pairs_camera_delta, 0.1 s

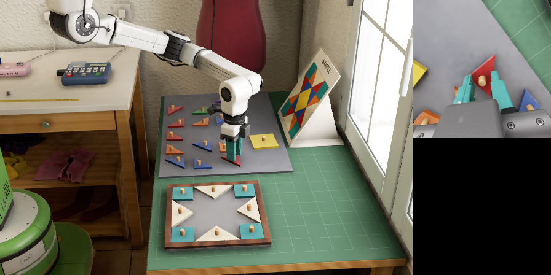R 88 53 1647, 2 86 51, -48 46 -75, 30. Base. Camera 1652, -3 -86 -51

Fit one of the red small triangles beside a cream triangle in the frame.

position x=+0 y=+2 z=+1 rotation rx=+0.0 ry=+0.1 rz=-0.1 grip=-30
